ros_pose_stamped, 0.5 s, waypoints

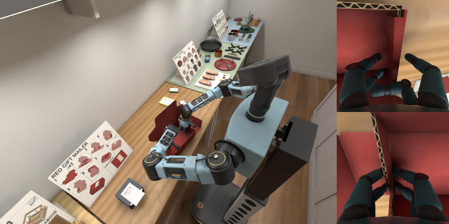R 461 -117 20, 4 -1 -100, 3 100 -1, 0, tips 20 -10 131, 19 4 126, -19 6 127, -19 -8 127. L 474 115 49, 26 14 -95, 1 99 15, 47, tips 19 32 131, 19 -31 131, -19 -29 127, -19 -28 84. Base. Camera 22 534 1059, 46 -51 -73, -78 -62 -7
right_pose: {position: {x: 0.4609, y: -0.1172, z: 0.0198}, orientation: {x: 0.016, y: 1.000, z: -0.005, w: 0.018}}
right_gripper: {position: 0.0000}
right_thumb: {thumb_x: 0.0201, thumb_y: -0.0099, thumb_z: 0.1312}
right_index: {index_x: 0.0186, index_y: 0.0042, index_z: 0.1257}
right_middle: {middle_x: -0.0186, middle_y: 0.0064, middle_z: 0.1269}
right_ring: {ring_x: -0.0186, ring_y: -0.0077, ring_z: 0.1271}
left_pose: {position: {x: 0.4745, y: 0.1152, z: 0.0494}, orientation: {x: 0.014, y: 0.988, z: 0.075, w: 0.133}}
left_gripper: {position: 0.0471}
left_thumb: {thumb_x: 0.0194, thumb_y: 0.0321, thumb_z: 0.1305}
left_index: {index_x: 0.0186, index_y: -0.0312, index_z: 0.1314}
left_middle: {middle_x: -0.0186, middle_y: -0.0287, middle_z: 0.1265}
left_ring: {ring_x: -0.0186, ring_y: -0.0276, ring_z: 0.0840}
base: {forward: 0.0000, left: 0.0000, turn_left: 0.000}

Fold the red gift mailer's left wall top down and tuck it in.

right_pose: {position: {x: 0.4609, y: -0.1166, z: 0.0192}, orientation: {x: 0.016, y: 1.000, z: -0.004, w: 0.018}}
right_gripper: {position: 0.0046}
right_thumb: {thumb_x: 0.0200, thumb_y: -0.0144, thumb_z: 0.1309}
right_index: {index_x: 0.0186, index_y: 0.0088, index_z: 0.1258}
right_middle: {middle_x: -0.0186, middle_y: 0.0111, middle_z: 0.1270}
right_ring: {ring_x: -0.0186, ring_y: -0.0121, ring_z: 0.1273}
left_pose: {position: {x: 0.4598, y: 0.0890, z: 0.1128}, orientation: {x: 0.014, y: 0.999, z: 0.002, w: 0.047}}
left_gripper: {position: 0.0453}
left_thumb: {thumb_x: 0.0189, thumb_y: 0.0295, thumb_z: 0.1315}
left_index: {index_x: 0.0186, index_y: -0.0317, index_z: 0.1314}
left_middle: {middle_x: -0.0186, middle_y: -0.0272, middle_z: 0.1296}
left_ring: {ring_x: -0.0186, ring_y: -0.0276, ring_z: 0.0844}
